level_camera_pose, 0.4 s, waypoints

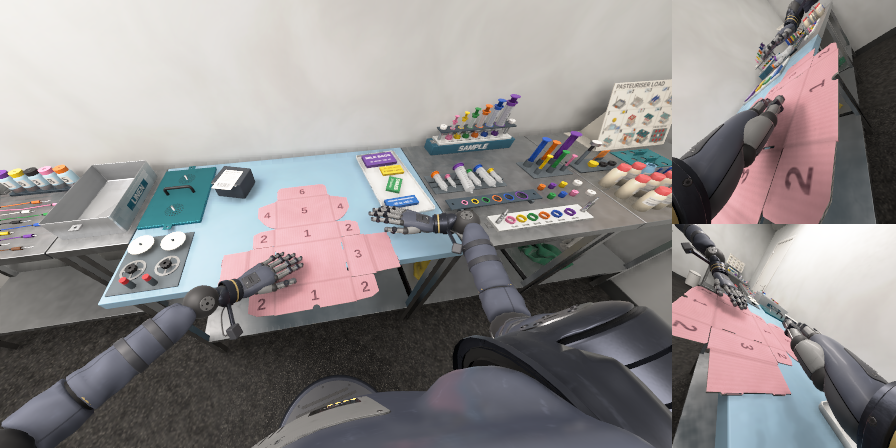R 182 595 451, -56 83 7, -79 -56 25, 30, tips 55 104 74, 26 144 97, 4 153 102, -18 145 97, -40 123 85. L -177 652 303, 24 93 29, -73 37 -58, 30, tips 56 -104 74, 26 -143 97, 5 -153 103, -17 -145 98, -40 -123 85. Base. Head -19 50. Camera 1492, 0 76 65, 100 0 0
R545649363444583507421444525030t500500500i500500500m500500500r500500500l500500500 L456663326524593529427537442030t500500500i500500500m500500500r500500500l500500500 B500500500 E500500

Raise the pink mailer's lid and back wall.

R537638369435575511432436535030 L456665334533592519409537482029i500500501r500500499 E501500
